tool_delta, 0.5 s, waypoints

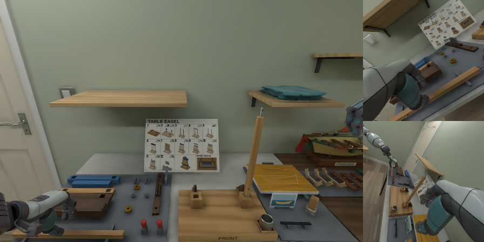R 510 182 402, -17 98 12, -80 -21 56, 54, tips 21 21 153, 34 95 155, 9 96 155. L -387 506 404, 1 99 17, -3 17 -98, 26, tips 21 -35 153, 30 -81 154, 6 -81 155. Base. Head 0 20. Camera 1389, 0 34 94, 100 0 0

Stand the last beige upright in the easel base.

R499500500500500500500t500500500 L498506547499499498501t500500500i500500500m500500500 E499500
